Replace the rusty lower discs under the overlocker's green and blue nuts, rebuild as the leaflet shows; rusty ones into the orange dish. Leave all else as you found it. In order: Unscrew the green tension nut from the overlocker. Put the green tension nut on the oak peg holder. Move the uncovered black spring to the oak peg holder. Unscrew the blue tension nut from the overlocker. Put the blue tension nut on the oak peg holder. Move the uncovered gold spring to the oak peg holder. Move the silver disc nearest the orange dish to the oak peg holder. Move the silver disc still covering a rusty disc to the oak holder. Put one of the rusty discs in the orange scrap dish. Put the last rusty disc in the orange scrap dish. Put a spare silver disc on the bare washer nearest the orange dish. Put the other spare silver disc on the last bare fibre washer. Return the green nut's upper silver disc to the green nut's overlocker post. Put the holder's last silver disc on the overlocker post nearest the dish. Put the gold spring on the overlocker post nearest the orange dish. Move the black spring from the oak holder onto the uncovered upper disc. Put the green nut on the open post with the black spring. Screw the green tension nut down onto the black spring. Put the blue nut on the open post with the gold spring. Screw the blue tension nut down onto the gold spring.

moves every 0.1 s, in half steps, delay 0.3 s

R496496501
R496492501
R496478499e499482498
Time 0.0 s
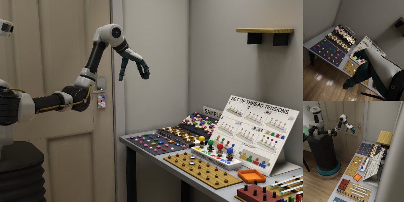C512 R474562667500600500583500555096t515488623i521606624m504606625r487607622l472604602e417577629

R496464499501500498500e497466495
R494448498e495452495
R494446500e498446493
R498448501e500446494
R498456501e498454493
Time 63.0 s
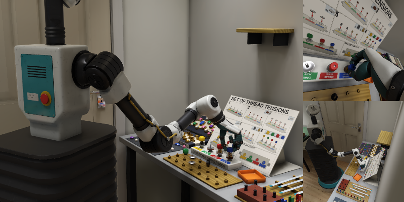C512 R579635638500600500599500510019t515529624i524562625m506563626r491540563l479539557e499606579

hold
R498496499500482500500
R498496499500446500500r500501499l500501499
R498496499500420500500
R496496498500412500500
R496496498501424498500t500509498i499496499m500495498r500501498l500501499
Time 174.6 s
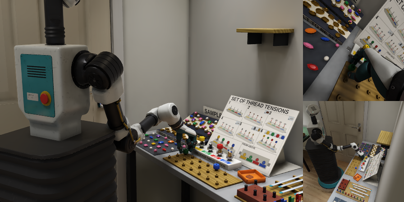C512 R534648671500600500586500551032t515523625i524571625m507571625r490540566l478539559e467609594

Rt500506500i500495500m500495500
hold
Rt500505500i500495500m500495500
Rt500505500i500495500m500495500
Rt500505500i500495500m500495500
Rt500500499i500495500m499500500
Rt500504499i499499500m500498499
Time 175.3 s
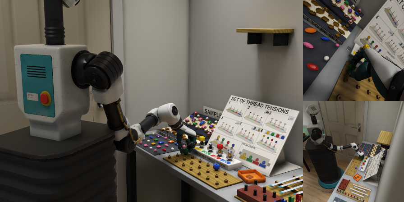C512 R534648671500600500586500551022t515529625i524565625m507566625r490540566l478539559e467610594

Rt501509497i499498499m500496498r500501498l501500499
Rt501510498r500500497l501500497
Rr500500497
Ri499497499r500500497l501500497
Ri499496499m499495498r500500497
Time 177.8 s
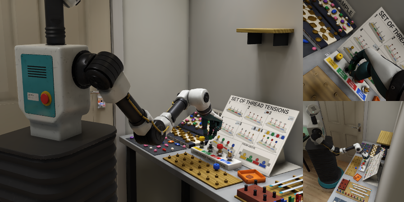C512 R561631666499600499565501576018t515530625i524563626m506564626r490542557l478542552e495602591

hold
hold
R496500498
R496502498
R496502498
R496500498
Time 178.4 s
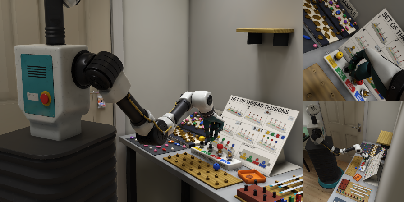C512 R562632666500600499562500579018t514530624i524563626m506564626r490543556l478542551e495602590

R496500498
R497502501
R497506501
R498508499
hold
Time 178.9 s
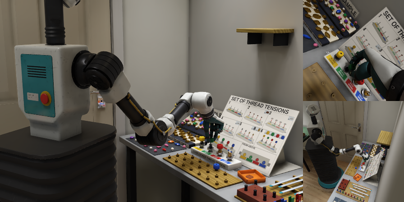C512 R562633666500600500562500579018t514531624i524563626m506564626r490543556l478542551e495603590

hold
hold
R496498498500530500500
R496498498500560500500
R496498498500572500500t501507499i499496499m500496499
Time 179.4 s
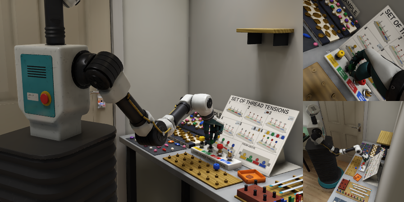C512 R562635666500600500562500579018t515530624i524562626m506564626r490543556l478542551e495603590

R496496498498574499500t501508498
R498496499498574499500t501509498i498495498m500495498
R496498498500568500500t501510498
R496498498500542500500t501510497
Rt501509497
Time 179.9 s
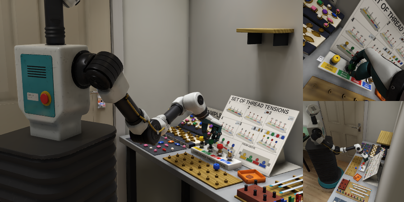C512 R562635666500600500594500534018t515530624i524563626m506564626r490543556l478542551e488600598

R497496497t501508498
Rt501509498
Rt500507499i499496499m500496499
Rt500502500i500498500m500499500
Rt500499500i500501500m500501500
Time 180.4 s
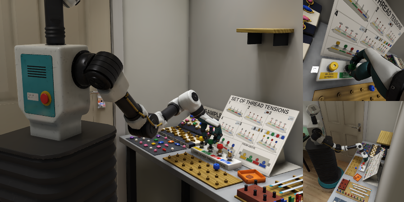C512 R562635666500600500600500509018t515530624i524563625m506564625r490543556l478542551e487598602

Rt500497500i500503500m500503500
Rt500495500i500505500m500505500
Rt499489500i500512500m500511500r500498504l501498504
Rm500509500r500499504l500499503
Ri500505500r500498507l501498506
Rm500501500l500499503
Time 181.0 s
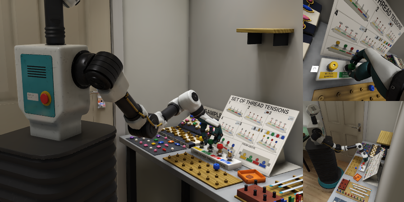C512 R562635666500600500600500509031t515524625i524570626m506571626r490542557l478541552e487598601

Rr500500503l500500503
R496496500r500500502l500500502
R483496499r500500502
R469496495
R474496484500498500500r500500501l501500501
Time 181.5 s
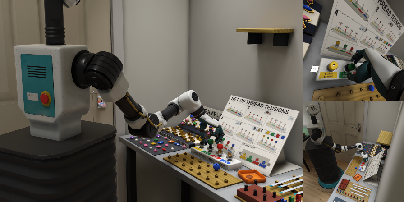C512 R562635666500600500600500509043t515518625i524575626m506576626r490541564l478540558e487598602

R487498475500496500500r500500501
R490498474500494500500i499495499m500497499
R484498476500494500500i498492499
R479498482498494499500i498489499
R476498490497494501500i498486499
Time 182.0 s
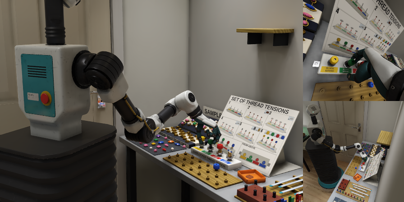C512 R558635662500600500599500512047t515518625i525583626m506576626r490541566l479539559e483603597

R473498497499494502500i499485499
R474498504502494501500i500487498
R476498509502492501500
R482498512500492500500i502498500
R487500516500494500500i502502501
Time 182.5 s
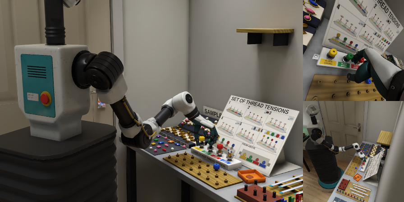C512 R553635659500600500599500516040t515518625i522570625m506575625r490541566l479539559e480606594

R489498521500494500500i501506501
R490496528500492500500i500507501
R495496533500492500500i500506501m502503501
R502498531502492501500m502508502
R510500526502492501500i500501500m502512503
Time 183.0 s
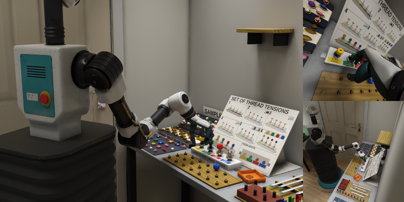C512 R550635663500600499598500522038t515518625i524573625m505569624r490541566l479539559e478606597

R519500517500492500500m502515503
R523500508498494499500m502516503
R524500500499494502500m501515502
R522498494499494502500m500509500
R519496491500494500500m499505500
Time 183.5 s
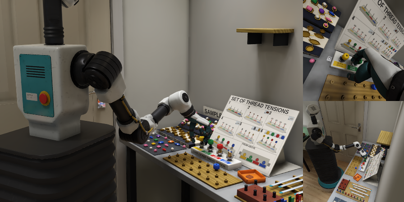C512 R551635669501600500596500528043t515518625i524576625m508576626r490541566l479539559e480603600

R517496486501496498500m498501500
R514496478501496498500m498498500
R512496472500494500500m498496500
R509496469500494500500m498494499
R505496467500494500500i500498500m499493499
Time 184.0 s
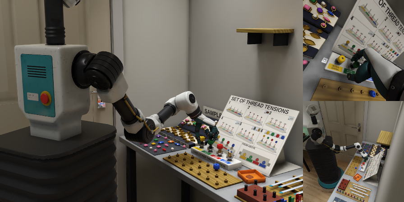C512 R557636667500600500594500533047t515518625i524576625m507584626r490541566l479539559e484603597

R498498469m500495499
R491498475500496500500i498491499
R483498479499494502500i498489499
R478498486499494502500i499488499
R475498493500494500500i500488499
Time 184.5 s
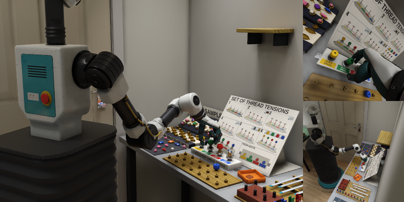C512 R559636660500600500593500538047t515518625i524583626m506576625r490541566l479539559e485607591

R474498500500492500500i500490499
R476498505500492500500i501494499
R479498508500492500500i501499500
R479498513i502502500
R481498520500494500500i501503500
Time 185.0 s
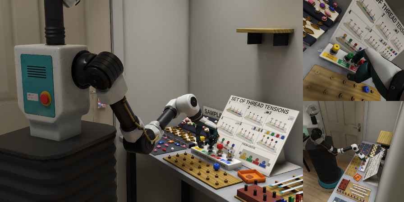C512 R554635657500600500590500543040t515518625i522568624m506576625r490541566l479539559e482609588

R483496523500494500500i501505501
R485498530502492501500i500505501
R493498532502492501500m502505502
R503500529499492502500m502510503
R512502523499492502500m502513504
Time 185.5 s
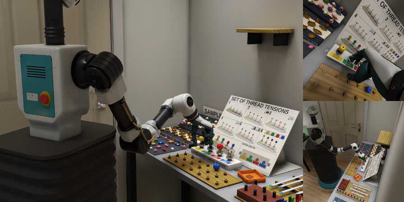C512 R550635661501600500588500547038t515518625i524574625m504567623r490541566l479539559e480609590

R520504515499492502500m502515503
R524504506499494502500m501514502
R522502501499494502500m500510501
R521498496500494500500
R519498491498496499500m499503501
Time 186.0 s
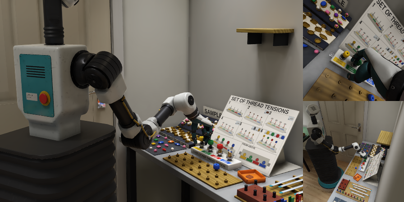C512 R552635667500600500585500553043t515518625i524575625m508576626r490541566l479539559e482607593

R518498484500496500500m498499500
R518498479500496500500m498497500
R512498483m498495500
Rm499494499
Rm499494499
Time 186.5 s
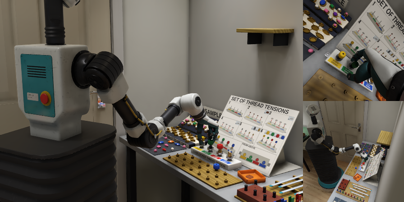C512 R558636665500600500582500557047t515518625i524576625m507583626r490541566l479539559e488605591

Rm500494499
R500496496500498500500t500506500m500498499
R509496493500492500500t501507498i499496499m500495498
R520494489498488499500t501516496i498491498m500491497r500500497l500500498
R520494485498486499500t502523493i498486497m500487496
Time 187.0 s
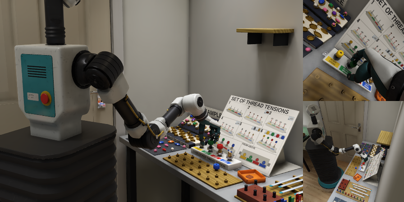C512 R559636664500600500581500558044t515519625i525577626m506579626r490541566l479539559e488605591

R511496479500486500500t502521493i498486497m500490497r500500497l501500497
R501496477502486501500t502516495i498484497m500491498r500500497
R498494484500484500500t500505500m500495500r500500497l501501498
R512494523500484500500t498477507i501500501m500506504r500500502l500500502
R529494560500484500500r500501504l500499503
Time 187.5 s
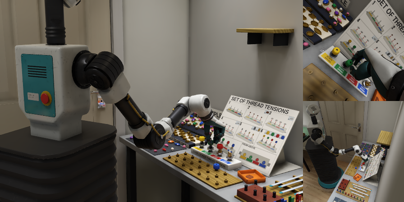C512 R564636660500600499574501568006t517546617i523571624m506564621r490540562l479539556e493606586

R515492552503484499500i503509503
R492496518503484499500i501503501r500500502l500500502
R479498504503484499500t503501501
R474496504500486500500t505501501i499499499
R480496507500490500500t506502501
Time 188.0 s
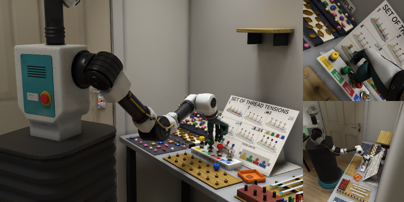C512 R567636667500600499563501578034t511522624i524571626m506570625r490541565l479539559e497600592

Rt506503500
Rt505505500
Rt505506499
Rt504507499
Rt503508499
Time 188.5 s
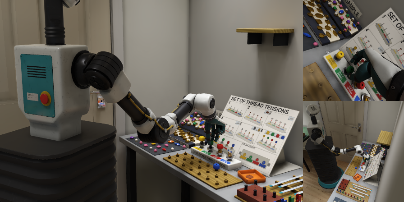C512 R564635668500600499557501582036t514519625i523570625m506570625r490541566l479539559e497600591

Rt502508499
R496498500t501508499
R492500494t501509498
R488500488t501509498
R490500489t500507499
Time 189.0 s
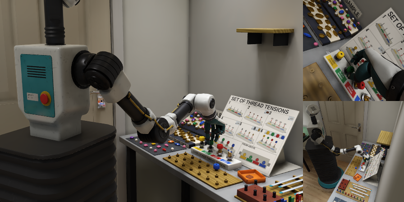C512 R563636668500600499557501582035t517521625i523570625m506570625r490541566l479539559e496601591

hold
hold
Rt499500500
Rt499499500i500496500m500495500
Rt499497501
Ri500496500m500495500
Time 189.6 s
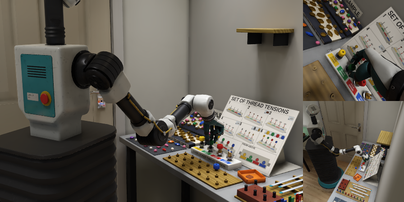C512 R562636666500600499557500582027t516528624i523570625m506570625r490541566l479539559e495603589

Ri500496500m500495500
Rt500499500i500496500m500495500
Ri500496500m500499500
Ri500496500m500500499
Rt500502500i500501500m500498499
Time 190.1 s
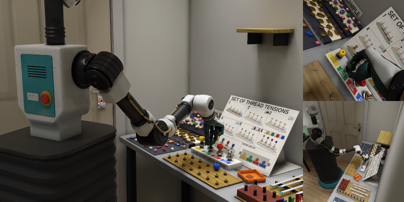C512 R562636666500600500557500582024t515525625i524565625m506564626r490541566l479539559e495603589

Rt500508499i500498499m500495499
Rt501515496i499494498m500491497r500500497l500500498
Rt502521493i498490497m500488495
Rt502520493i498490496m499488494l501500497
Rt502520494i498489497m499487495r499500497
Rt501513497i499492498m500490497l501501498
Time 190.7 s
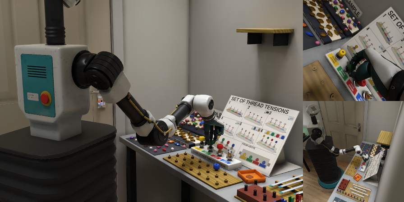C512 R562636666500600499557500582018t515530624i524562625m506562626r491541563l479539558e495603589

Rr500500497l500500498
Rt501514496r500501497l500500498
Rt501516495i499492497m499489495l500500498
R496496498500504500500t501520493i498490496m499488494r500501497l500501498
R496496498500522500500t501521493m499487494l500501498
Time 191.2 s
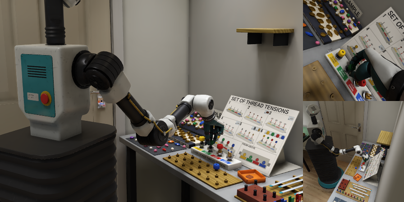C512 R562636666500600500557500582018t516529624i524562625m507562626r490541560l479540554e495603589

R496496498500540500500r500501498
R496496498500550500500t500514496i499493498m500491496l500501499
R496496498500552500500t501516495i499492498m500490496r499501499l500501499
R496496498500552500500t501518494i499491497m500489495
R496496498500552500500t501520493i498489496m500487494
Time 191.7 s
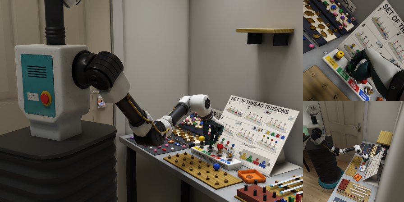C512 R562636666500600500576500565017t515530624i523562625m506562626r490542556l478541552e492603592

R496496498498550499500
R496496500498552499500
R496496500500552500500
R496496498500548500500
R496496498500530500500
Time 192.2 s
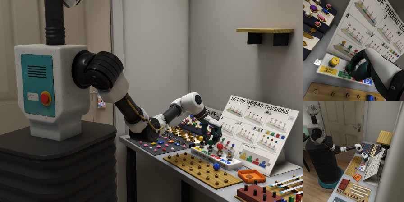C512 R562636666500600500597500523017t515530624i524561625m507562626r489543556l478542551e487600599

Rt502517495i499492498m499489496
R496496498500502500500t501515496i499493498m499490496
Rt501514496
R496496500
Rt501511497i499494498m499492497
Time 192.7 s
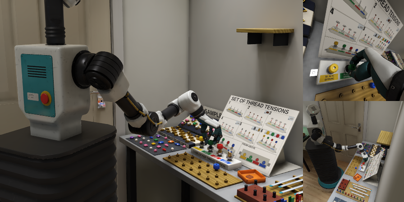C512 R562636666500600500600500500017t515529624i524562625m507562626r489543556l478542551e487596603

Rt500504499i500498499m500497499
Rt500499500i500501500m500501500
Rt500497500i500503500m501503500
R496496498t500495500i500505500m500505500
Rt500493500i499508500m500508499r500500503l501498502
Rt500497500i499506500m500507499r500499504l501498505
Ri500503500m500503499r500498507l501498505
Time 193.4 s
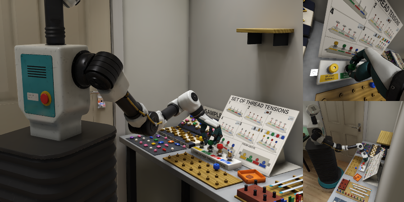C512 R562636666500600500600500500024t515526624i524565625m506566626r489543556l478542551e487596603

Rr500499504l500500502
Rm500499500r500501503l500500502
Rr500500502
R487494499r500500502
R481492498l501500502
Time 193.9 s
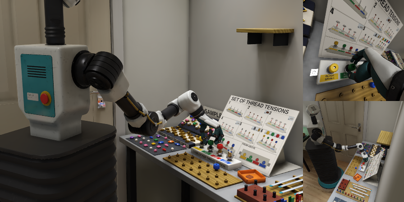C512 R562636666500600500600500500033t515523624i524571625m506571625r490541563l478539557e487596603

R485494489500494500500r500500502
R495494481500488500500m500499500
R497496477500486500500i499497500r500499501l500500501
R493496475498486499500
R488496477498486499500i498494499
R491496485500486500500i498493499
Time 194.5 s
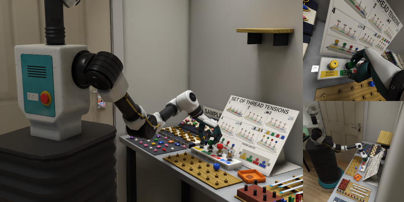C512 R560636664500600500600500506034t515523624i525574626m506571625r490541566l479539559e485601599

R526498505500486500500i498491498
R558498523500486500500i499490498
R542496525500486500500i500495499
R504496515500486500500i501502501
R485496515501484498500t502504500
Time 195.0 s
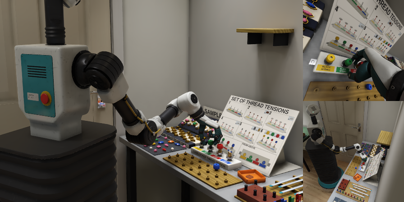C512 R564636662500600500598500519032t515523624i523569625m506570625r490540566l478539559e490600598

R481496518501484498500t503505500i500503501
R485496524502486501500t505505500
R492496529502486501500t507504500i500501500
R499496528503486499500t510505500
R498496525503486499500t513508500
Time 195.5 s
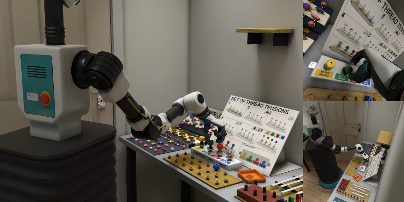C512 R565636666500600499595500532033t509522624i523570626m506570625r490540566l478539559e490599599

R463496510502486501500t515512500
R430496496502488501500t516515499
R450498489500488500500t506507499
R491496490501486498500t496498500
R514496487500486500500t494495501
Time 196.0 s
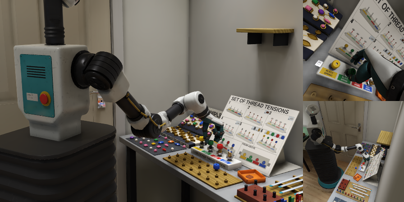C512 R560636670499600500589501545031t518524625i524570625m506570625r490540566l478539559e486602598

R516496483500486500500m500497499
R514496478500486500500t498498500m499497499
R514496473500486500500m498497500
R517496470498488499500m498496499
R522496470498488499500
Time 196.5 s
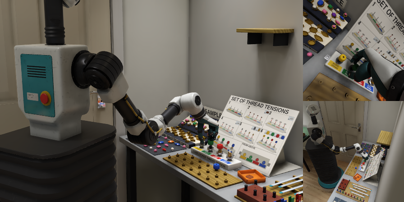C512 R558636668500600500582500557032t516524625i524570625m508572626r490540566l478539559e488604593

R519498471498488499500m497493498
R512498472498488499500m499494499
R505498474498488499500i498496499m500500501
R504498480498488499500i497493499m501502501
R522498516498488499500i496489498m501503500
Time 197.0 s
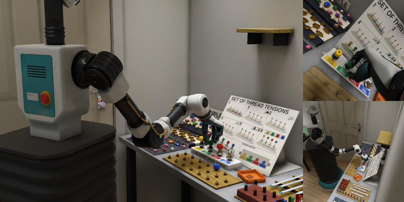C512 R562636662499600500574500567033t515523624i525575626m505568625r490540566l478539559e493605587

R535498550500486500500i497488498
R518494545500486500500i499495499m500501500
R490496518500486500500i501501501
R476496505501486498500i501503501
R474494504501488498500t503503500
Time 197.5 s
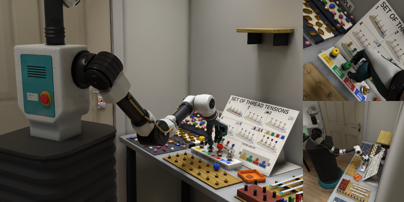C512 R568636666499600499565501576031t515522624i522567624m506570625r490540566l478539559e498599592

R480496507t505502500
R487496505502498501500t508501500
Rt510501500
Rt511502501
Rt512502501
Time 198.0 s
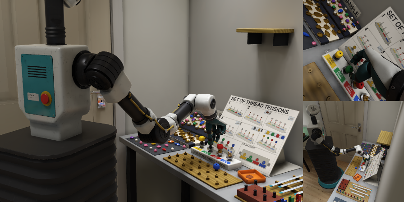C512 R565636667501600499557500582032t508523624i523570625m506570625r490540566l478539559e497601591

R484498497t513502501
R480500491t514503500
R483500493t513503500
R493498495t501501500
Rt494499500
Rt492498500
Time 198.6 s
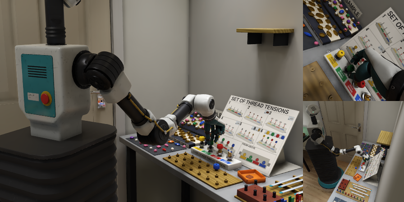C512 R563636667500600500557500582032t519524625i523570625m506570625r490540566l478539559e496602590

hold
hold
Rt499506500i500495500m500495500
Rt500506500
Rt500506500i500495500m500495500
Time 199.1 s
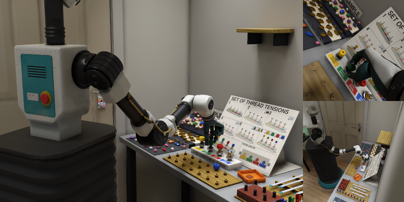C512 R562636666500600500557500582032t515524625i523570625m506570625r490540566l478539559e495603589

Rt500505500i500495500m500495500
Rt500500499i500495500m500495500
Ri500497500m500499500
Rt501511497i500497499m500496498r500500499l500500499
Rt502520494i499494497m500493496r500500497l501500497
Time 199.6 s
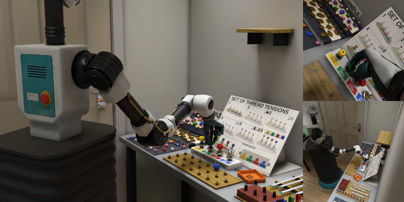C512 R562636666500600500557500582020t515529625i523563626m506564626r490540566l478539559e495603589

Rt502526492i498490496m500490495
Rt502524492r500500497l501501497
Rm499489496r500500497
Rl500500498
Rr500500497l500500498
